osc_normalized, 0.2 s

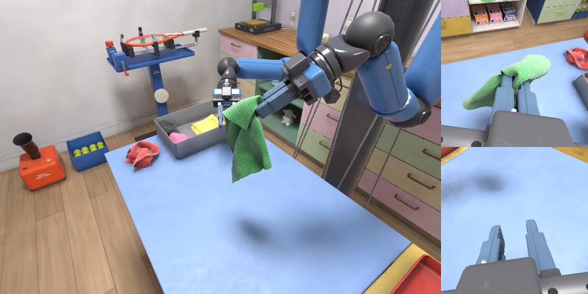R 467 -155 177, 51 68 -53, 80 -60 0, 29. L 545 85 366, 74 -36 -56, -44 -90 0, 8. Base. Camera 850 402 607, -42 -66 -62, -83 56 -3

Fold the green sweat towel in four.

[0.027, 0.020, -0.006, 0.015, -0.013, 0.068, 0.38, -0.029, -0.002, -0.131, 0.066, 0.132, 0.000, 0.91, 0.000, 0.000, 0.000]
